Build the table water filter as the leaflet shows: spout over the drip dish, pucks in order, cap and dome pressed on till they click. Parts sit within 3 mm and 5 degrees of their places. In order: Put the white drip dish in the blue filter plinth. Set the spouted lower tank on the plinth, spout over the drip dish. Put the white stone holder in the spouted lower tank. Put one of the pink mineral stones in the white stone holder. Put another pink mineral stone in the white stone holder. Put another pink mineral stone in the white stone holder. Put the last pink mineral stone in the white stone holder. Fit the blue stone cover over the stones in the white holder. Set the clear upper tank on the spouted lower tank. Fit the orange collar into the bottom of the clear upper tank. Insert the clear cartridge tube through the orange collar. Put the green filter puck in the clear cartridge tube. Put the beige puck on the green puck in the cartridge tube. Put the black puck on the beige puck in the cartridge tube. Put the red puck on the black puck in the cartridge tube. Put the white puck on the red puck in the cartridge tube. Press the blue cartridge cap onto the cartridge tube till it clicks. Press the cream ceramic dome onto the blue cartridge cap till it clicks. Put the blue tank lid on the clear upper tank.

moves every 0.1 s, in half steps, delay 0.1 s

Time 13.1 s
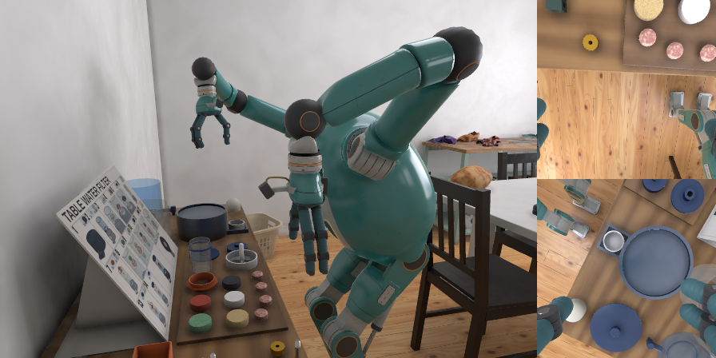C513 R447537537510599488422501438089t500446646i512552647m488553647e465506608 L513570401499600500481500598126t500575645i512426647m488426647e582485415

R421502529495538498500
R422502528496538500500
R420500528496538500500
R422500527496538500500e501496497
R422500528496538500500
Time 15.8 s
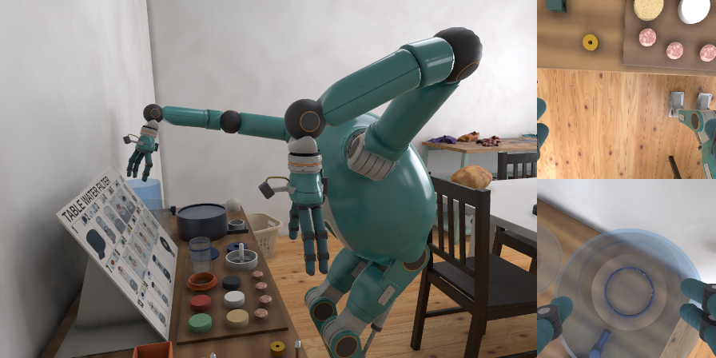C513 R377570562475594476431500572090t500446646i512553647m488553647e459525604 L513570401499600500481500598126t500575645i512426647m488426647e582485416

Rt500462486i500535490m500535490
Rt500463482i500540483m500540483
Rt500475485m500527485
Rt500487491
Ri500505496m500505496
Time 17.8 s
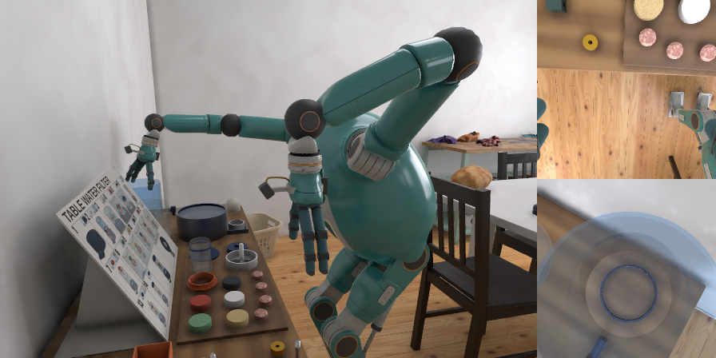C513 R377579562476594476431500572126t500416640i512585640m488585640e459529606 L513570401499600500481500598126t500575645i512426647m488426647e582485416

Rt500500499i500498501m500497502
Rt500507503i500495502m500493503
Rt500515506i500490503m500489504
R500500500500500500500t500520508i500486505m500485506
Ri500487505
Rm500487505
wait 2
R500474500
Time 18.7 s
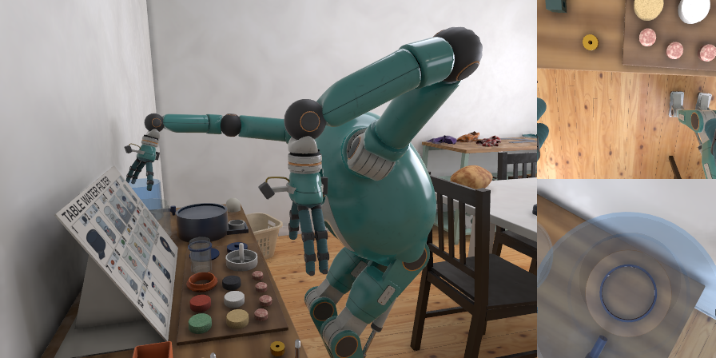C513 R377579562475594476431500572126t500418641i512581642m488581642e459529606 L513570401499600500481500598126t500575645i512426647m488426647e582485416

R500444500
R504410495499500503500
R514394493499500503500
R533392485499500503500
R550404475498500501500e519450524
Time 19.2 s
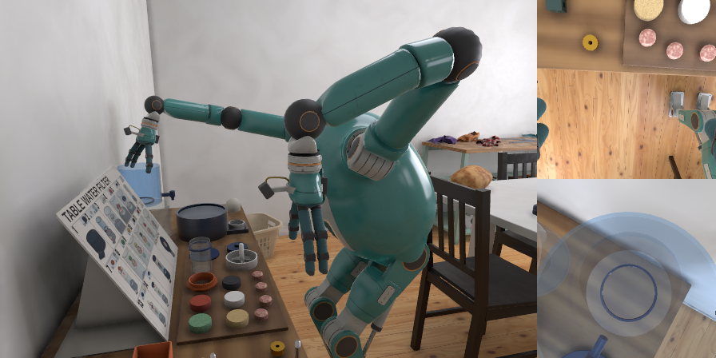C513 R380557561474593475431500572126t500419642i512581642m488581642e461519606 L513570401499600500481500598126t500575645i512426647m488426647e582485416

R569424463498500501500e523454536
R581440456498500501500
R591458454498500501500
R593462450496500502500
R597478448
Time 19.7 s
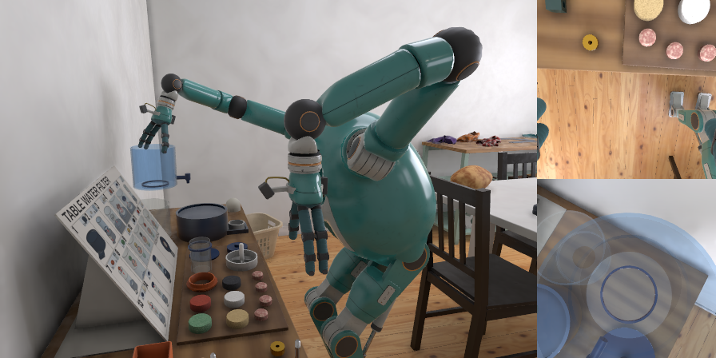C513 R401542549471592474431499573126t500419642i512581642m488581642e466510615 L513570401499600500481500598126t500575645i512426647m488426647e582485416

R598488445498498501500
R598494445498498501500
R599496447e509482504
R599500447497500499500e506482499
R597508448496500502500e504484494
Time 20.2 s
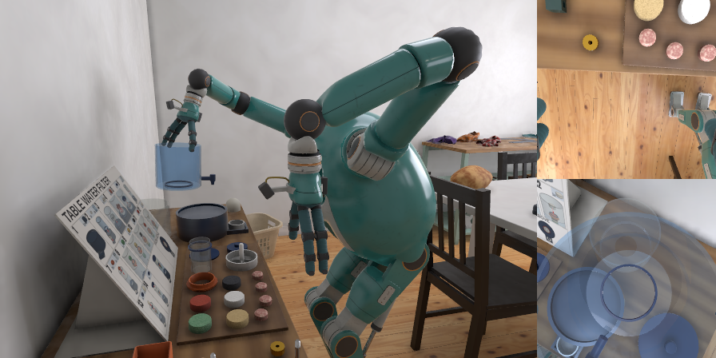C513 R427540534470591472431499572126t500419642i512581642m488581642e469506618 L513570401499600500481500598126t500575645i512426647m488426647e582485415

R588530453
R574554460497500499500
R544558475497500499500
R520550490
R506534499
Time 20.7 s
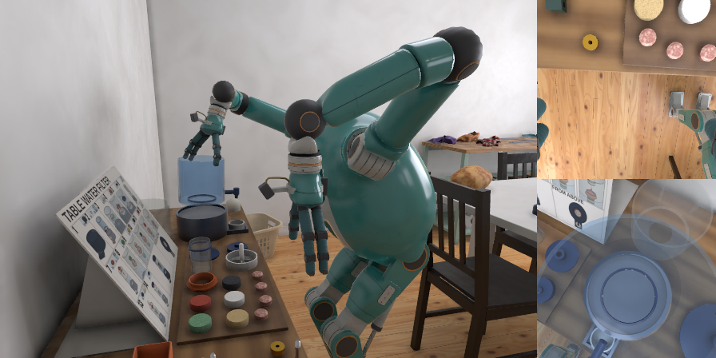C513 R443552525469590471431500573126t500419642i512581642m488581642e467508615 L513570401500600500481500598126t500575645i512426647m488426647e582485415

R502520499
R500506500
hold
hold
R497502499499498498500
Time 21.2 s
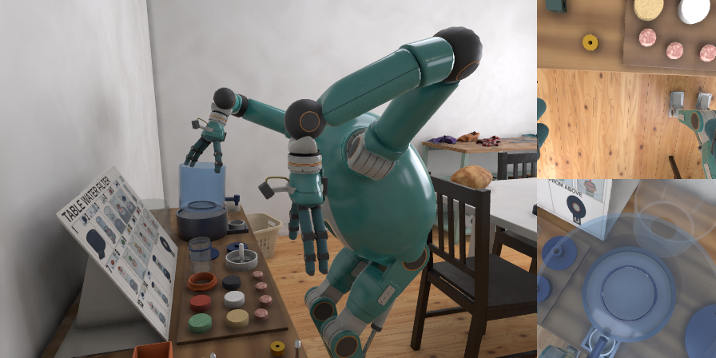C513 R443555525469590471431500572126t500419642i512581642m488581642e467510616 L513570401499600500481500598126t500575645i512426647m488426647e582485415

R492506497501498497500
R494508496
R499508498
R503506501
R504506503
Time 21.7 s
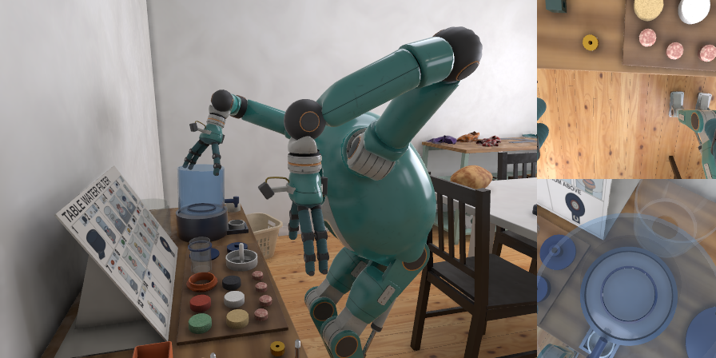C513 R442558524470591471430500572126t500419642i512581642m488581642e466511615 L513570401499600500481500598126t500575645i512426647m488426647e582485415

R500504500503498496500
R495504494505498493500
R493504490507500492500
R492502493508500494500
R495502496
